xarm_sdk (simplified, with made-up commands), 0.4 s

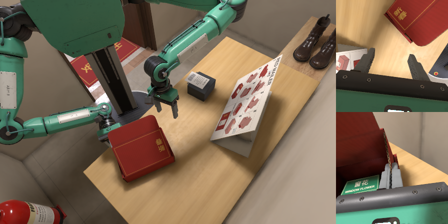R 534 -103 109, 98 -5 -17, -6 -100 -3, 2. L 532 158 255, 26 -2 -96, -82 -53 -21, 71. Base. Camera 952 31 994, -49 15 -86, 42 90 -8
right.set_servo_cartesian([534.1, -103.0, 108.6, -170.3, -79.9, -13.0])
right.set_gripper_position(17)
left.set_servo_cartesian([532.3, 158.3, 255.1, -167.7, -9.3, -59.0])
left.set_gripper_position(550)
base.move(0.0, 0.0, 0.0)

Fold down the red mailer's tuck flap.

right.set_servo_cartesian([534.4, -102.8, 108.2, -170.5, -79.8, -12.8])
right.set_gripper_position(1)
left.set_servo_cartesian([548.4, 109.8, 271.3, -173.8, -2.4, -73.1])
left.set_gripper_position(574)
base.move(-0.1, 0.1, 0.0)
